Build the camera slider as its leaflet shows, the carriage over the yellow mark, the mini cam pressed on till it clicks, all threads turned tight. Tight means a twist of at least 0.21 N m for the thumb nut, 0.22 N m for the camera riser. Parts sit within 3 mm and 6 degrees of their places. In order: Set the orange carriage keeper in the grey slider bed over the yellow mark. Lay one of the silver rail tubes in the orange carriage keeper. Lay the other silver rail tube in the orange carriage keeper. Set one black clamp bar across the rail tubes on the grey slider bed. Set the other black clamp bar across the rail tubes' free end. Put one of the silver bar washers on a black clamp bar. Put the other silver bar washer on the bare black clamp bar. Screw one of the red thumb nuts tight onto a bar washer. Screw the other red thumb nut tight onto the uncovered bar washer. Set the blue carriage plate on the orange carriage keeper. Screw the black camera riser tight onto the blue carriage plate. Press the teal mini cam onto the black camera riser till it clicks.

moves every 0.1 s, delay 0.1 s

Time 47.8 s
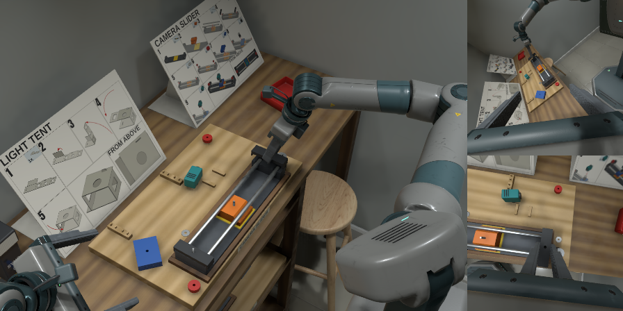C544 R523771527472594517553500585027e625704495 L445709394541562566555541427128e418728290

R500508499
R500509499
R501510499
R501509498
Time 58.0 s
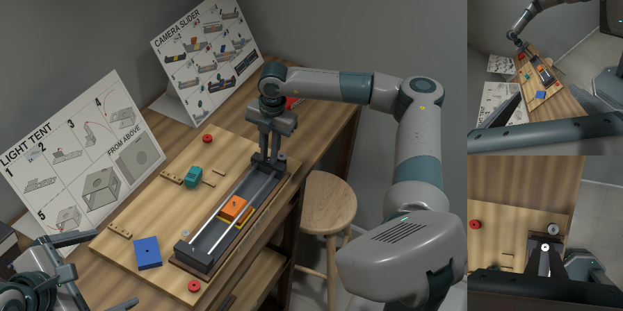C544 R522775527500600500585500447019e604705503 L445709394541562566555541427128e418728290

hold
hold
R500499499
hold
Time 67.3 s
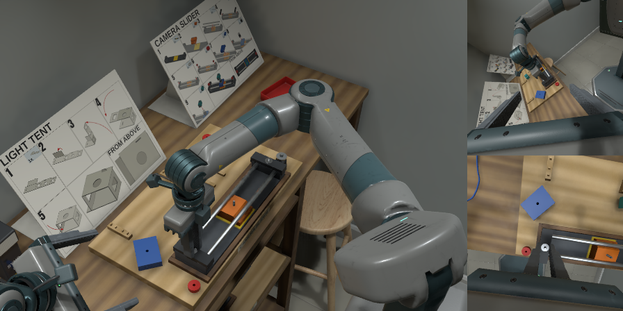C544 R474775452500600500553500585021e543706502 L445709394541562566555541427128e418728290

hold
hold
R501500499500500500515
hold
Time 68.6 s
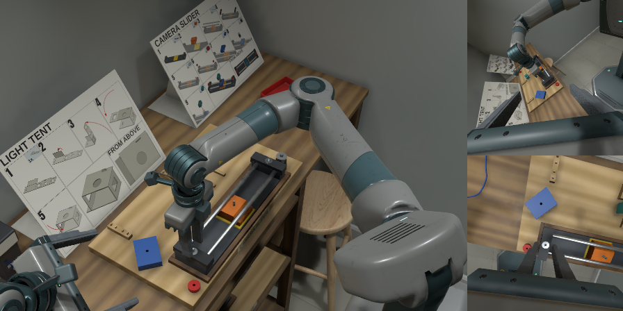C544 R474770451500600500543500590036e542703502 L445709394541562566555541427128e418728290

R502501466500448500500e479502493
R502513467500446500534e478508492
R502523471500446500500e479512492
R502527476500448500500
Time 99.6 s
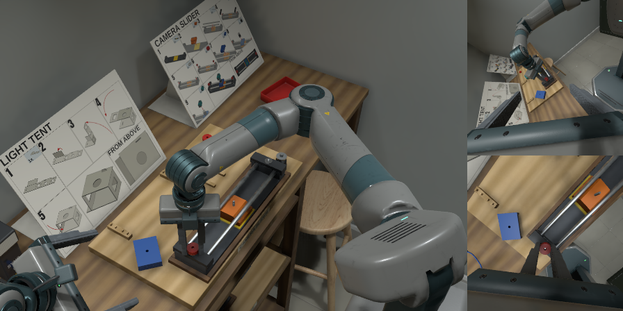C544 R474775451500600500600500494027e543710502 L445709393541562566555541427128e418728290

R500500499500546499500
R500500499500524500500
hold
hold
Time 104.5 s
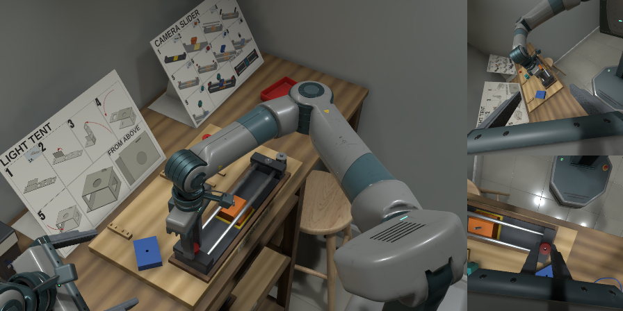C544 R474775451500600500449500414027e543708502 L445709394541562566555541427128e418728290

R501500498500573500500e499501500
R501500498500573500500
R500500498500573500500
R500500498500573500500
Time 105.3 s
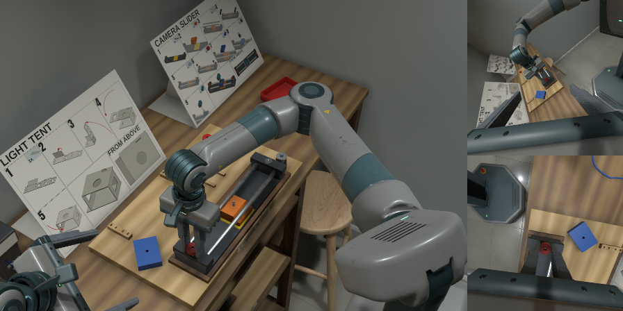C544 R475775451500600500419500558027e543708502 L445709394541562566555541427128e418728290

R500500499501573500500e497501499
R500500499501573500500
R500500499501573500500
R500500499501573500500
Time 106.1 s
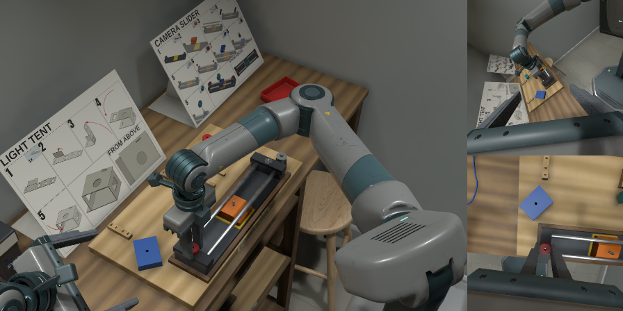C544 R475775451500600499565500576027e543710502 L445709394541562566555541427128e418728290

R500501499501573499500e496500499
R500501499500557499500
R500501499500535499500
hold
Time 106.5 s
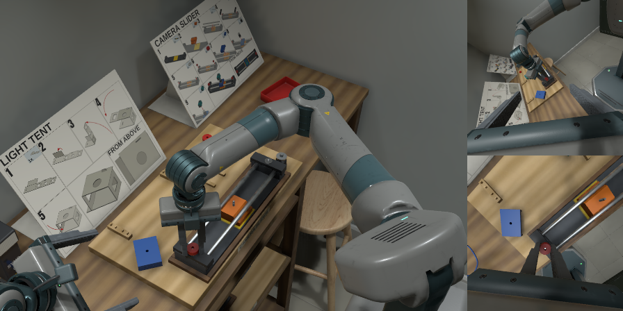C544 R474775451500600500600500507027e543709502 L445709394541562566555541427128e418728290

hold
hold
hold
R500501499500502500517
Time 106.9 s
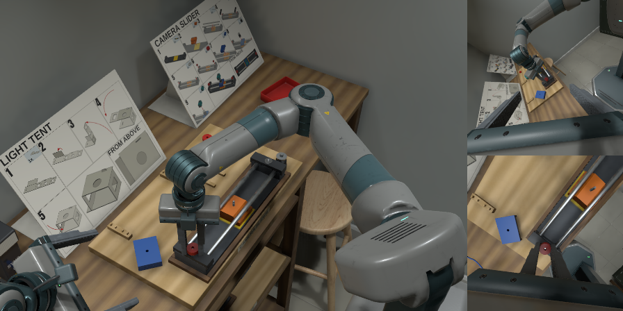C544 R474775451500600500600500495027e543709502 L445709394541562566555541427128e418728290

hold
hold
hold
hold
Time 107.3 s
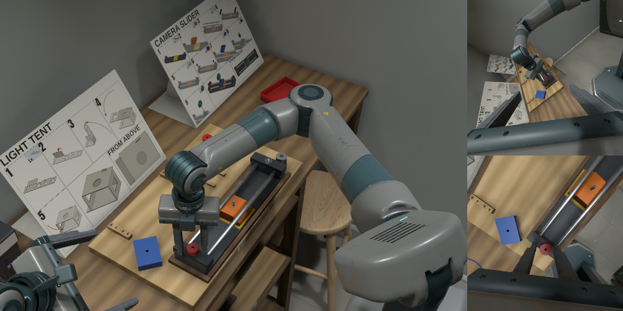C544 R474776451500600500600500494044e543710502 L445709394541562566555541427128e418728290

R501498500
hold
hold
R501499499
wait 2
R501494499
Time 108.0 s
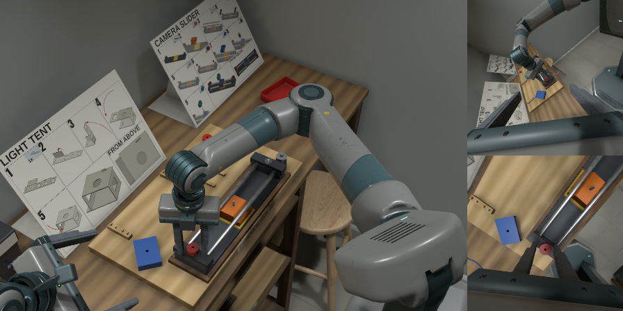C544 R474776451500600500600500494044e543709502 L445709394541562566555541427128e418728290

R501486500
R501483513
R502484530
R503491549
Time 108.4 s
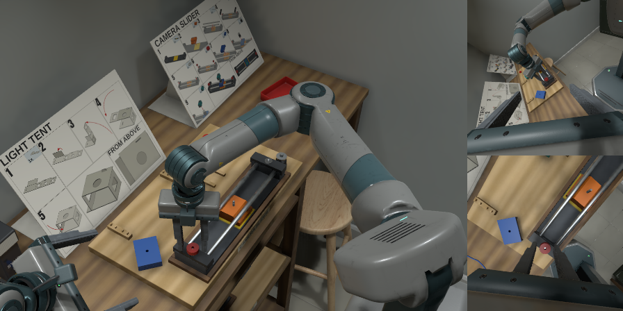C544 R474772453500600500600500494044e543708502 L445709393541562566555541427128e418728290

R504496562
R505501570500499500500
R505503572500499500528
R504504573501499500500e522500504
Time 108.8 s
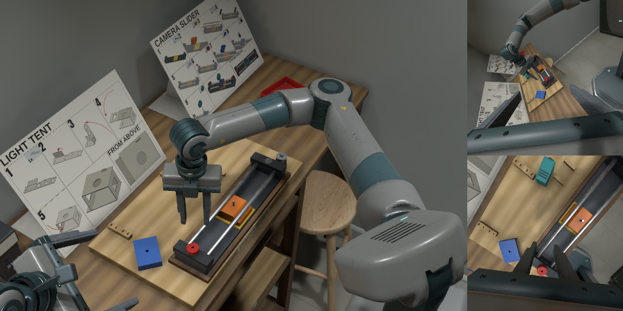C544 R475771473500600499600500494047e553707504 L445709394541562566555541427128e418728290

R504505573e518499503
R504505573e513498502
R504506573
R504506573501499500500
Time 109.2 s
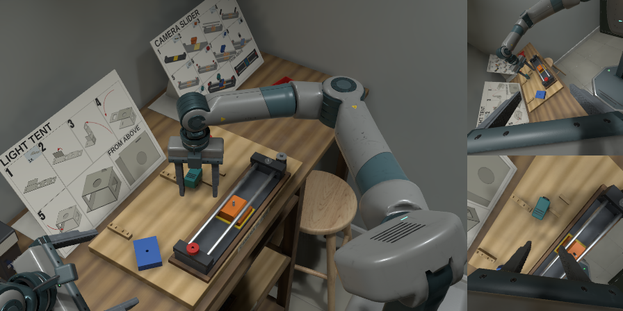C544 R476773497500600499600499495072e561707506 L445709394541562567555541427128e418728290

R504506572
R504505572
R504505572
R503505572
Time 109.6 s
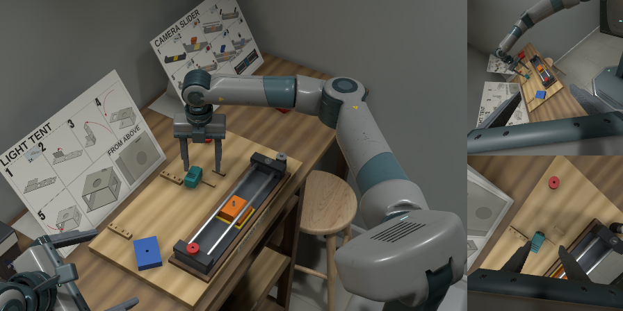C544 R478775522501600499600499496072e561708506 L445709394541562566555541427128e418728290

R503505572502499501500
R503504569
R503503564
R502502557
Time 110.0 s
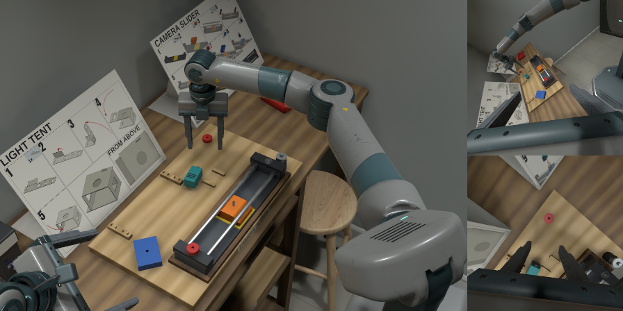C544 R479777545500600499600500496072e555709505 L445709394541562566555541427128e418728290

R502500546
R501499532
R501498517
R500498507
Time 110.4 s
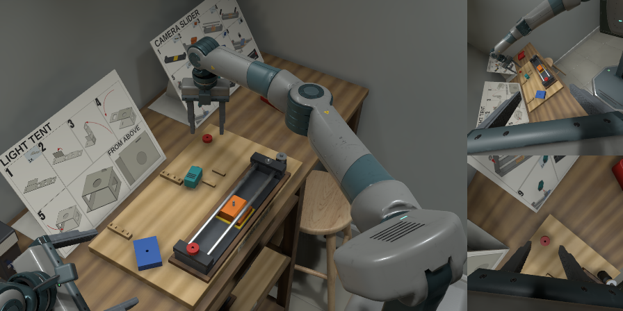C544 R479778561500600499600500497072e542709502 L445709394541562566555541427128e418728290

R500498501501499500500
hold
hold
hold
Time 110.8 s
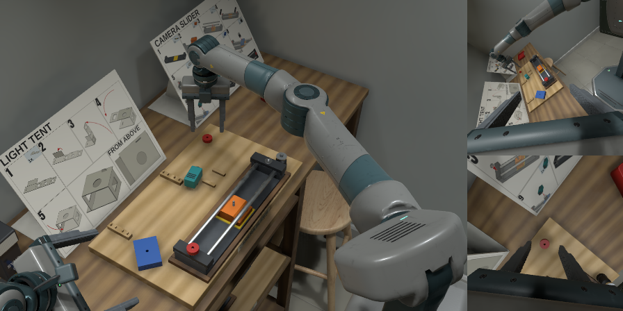C544 R479778562500600500600500497072e539708501 L445709394541562566555541427128e418728290

hold
hold
R501498497
R500498496
hold
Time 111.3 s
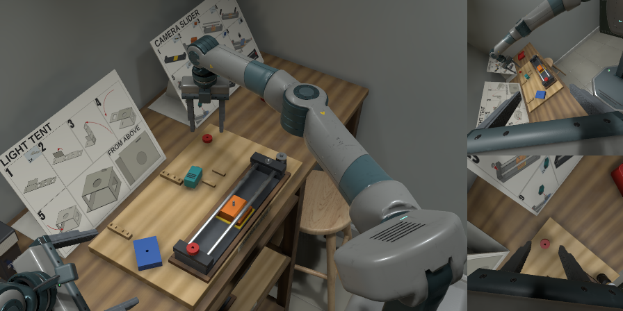C544 R479778562500600500600500497072e539708501 L445709394541562566555541427128e418728290

R501498497
hold
hold
hold
R501505498500500500480
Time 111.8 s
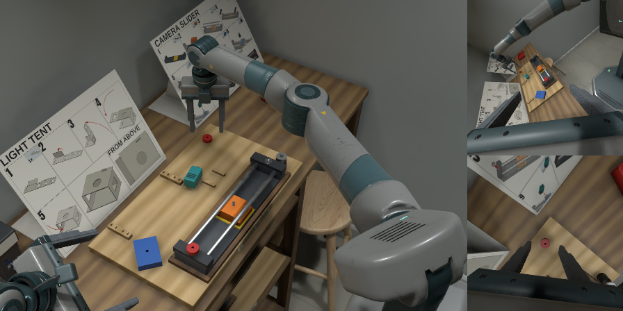C544 R479778561500600500600500497072e540708501 L445709394541562566555541427128e418728290

R501513498
R501519497
R501520497
R501517497
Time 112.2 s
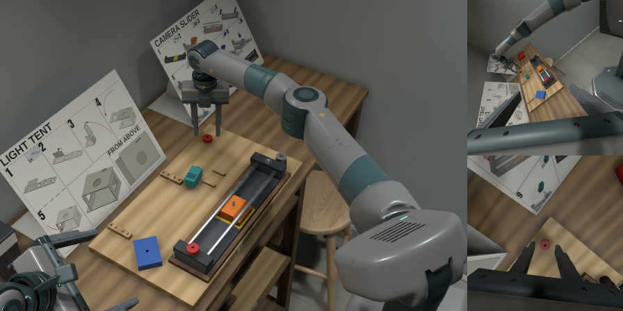C544 R479782561500600500600500497052e539710501 L445709394541562566555541427128e418728290

R501513498
R500508498
R501505498
hold
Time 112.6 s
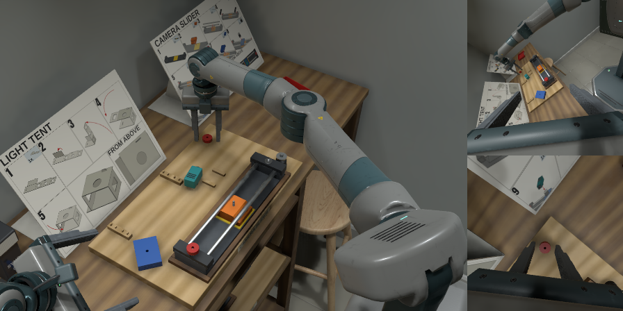C544 R479787561500600500600500497052e539713500 L445709394541562566555541427128e418728290

R501500498
hold
R501499498500501500460
R501498498500501500460
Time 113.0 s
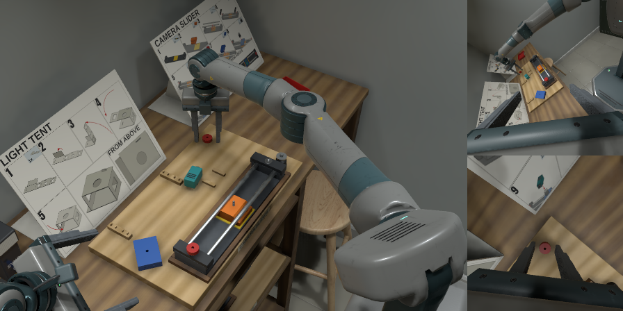C544 R479788561500600500600500497049e539713500 L445709394541562566555541427128e418728290

R501498498501500500466
R501498498501500500500
hold
hold
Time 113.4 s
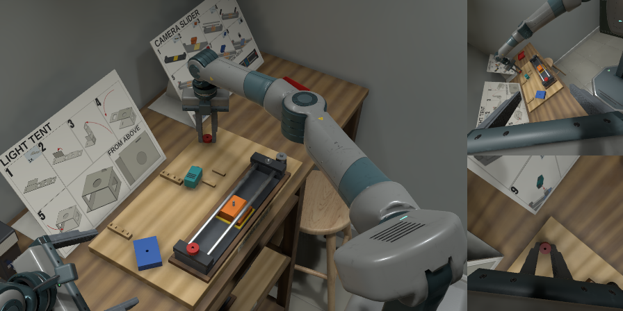C544 R479788561500600500600500497028e539713500 L445709394541562566555541427128e418728290

hold
R502491497
R503483496500497500500
R508476492500480500500
R514475488500461500500
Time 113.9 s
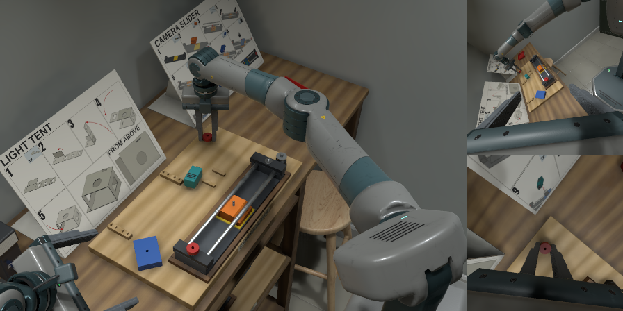C544 R480785561500600500600500498028e541712501 L445709394541562566555541427128e418728290

R519476484500446500500
R521478482499439500500
R522479481499437500500
R522481481499436500500e531489507
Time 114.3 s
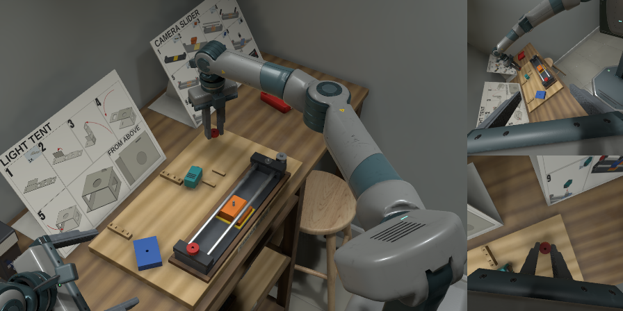C544 R485778556500600501584499554028e553709504 L446709394541562566555541427128e418728290

R522481481499436500500e530491505
R523482481499435499500e530492503
R523483480499435499500e529495502
R523483481499435500500
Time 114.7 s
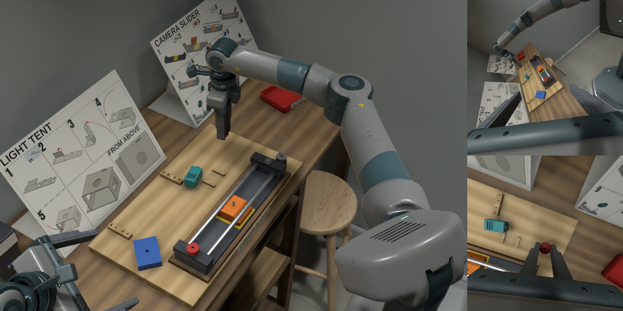C544 R492772551500600501526499597028e565706506 L445709394541562566555541427128e418728290

R523484480499436500500
R524484480499436500500
R524485480500436499500
R524485480500435499500
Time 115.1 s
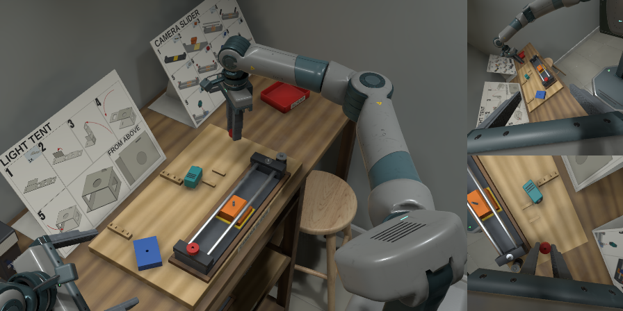C544 R500767545499600500454499589028e576705507 L445709394541562566555541427128e418728290

R524486480500435499500
R524486480499435500500
R524486480499436500500
R525487480499436499500
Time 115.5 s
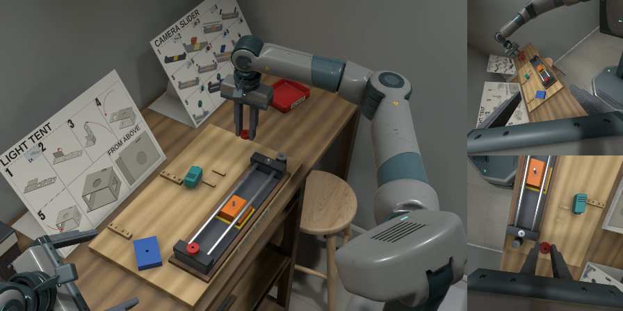C544 R508763539500600501406499535028e586704506 L445709394541562566555541427128e418728290

R525488480500436499500e523496496
R525489479500435499500e524496495
R525490479500435500500e525497495
R524492479499437500500e524499494
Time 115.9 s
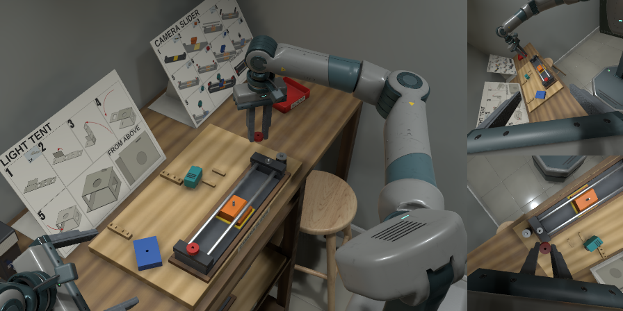C544 R516760532500600501407500463028e595703505 L445709394541562566555541427128e418728290

R521494483499449499500
R515496487500463499500
R508499492500479499500
R504502496500490500500
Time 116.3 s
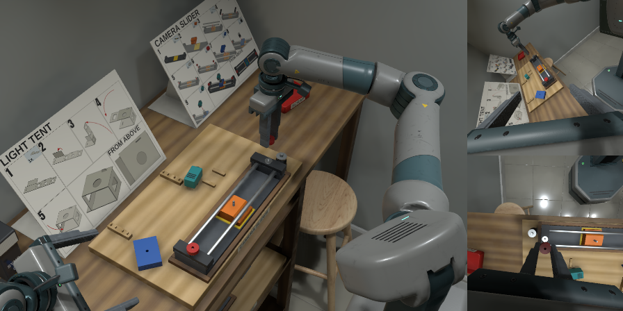C544 R522758527500600500441500419028e603703503 L446709394541562566555541427128e418728290

R502503498
R501502499
hold
hold
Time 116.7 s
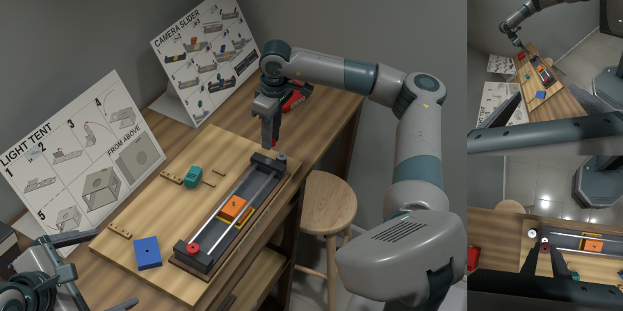C544 R523759527500600500446500416028e604703503 L445709394541562566555541427128e418728290

hold
hold
hold
hold
hold
R500499499
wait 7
R501502500
R501507500
R502515500
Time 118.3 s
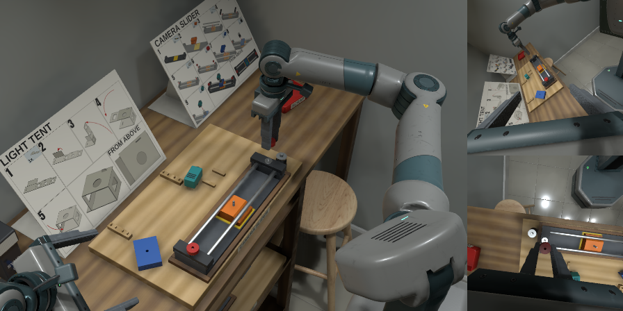C544 R522760527500600500446500416028e604703503 L445709394541562566555541427128e418728290

R501520499
R501524499
R500523499
R500518499
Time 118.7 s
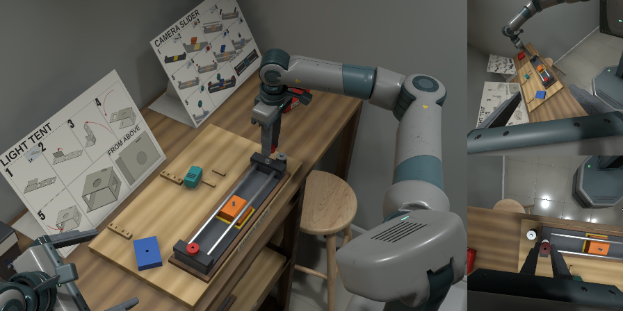C544 R523767528500600500445500416028e604704503 L445709394541562566555541427128e418728290

R501511498
hold
hold
hold
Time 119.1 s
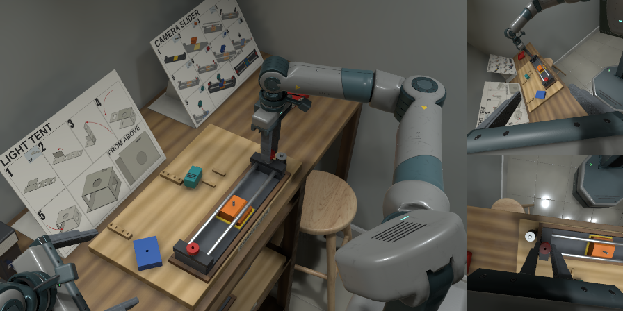C544 R523771527500600500446500416028e605705503 L445709394541562566555541427128e418728290

hold
R500499499
R499500499
R499502499
R500503499
R500505499
